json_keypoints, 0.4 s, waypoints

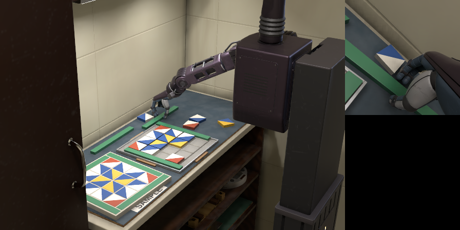R 615 -318 25, 1 0 -100, 100 0 1, 29, tips 13 19 104, 20 60 105, 5 61 106, -9 34 55, -18 33 50. Base. Camera -461 1261 933, 49 -76 -43, -84 -55 1
{"arm": {"points": [613.1, -318.1, 144.9, 590.2, -318.2, 24.6, 639.0, -318.2, 25.2], "thumb": [12.9, 18.8, 104.5], "index": [19.7, 59.9, 105.1], "middle": [4.9, 60.6, 105.6], "ring": [-8.7, 33.8, 55.3], "little": [-17.7, 32.9, 49.7]}, "base": [0.0, 0.0, 0.000]}

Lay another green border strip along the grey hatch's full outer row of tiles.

{"arm": {"points": [613.3, -318.3, 142.8, 595.8, -318.3, 22.5, 634.1, -318.3, 23.0], "thumb": [13.0, 20.7, 104.5], "index": [19.7, 52.2, 105.2], "middle": [4.9, 52.5, 105.7], "ring": [-8.8, 34.1, 54.4], "little": [-18.2, 32.9, 49.0]}}
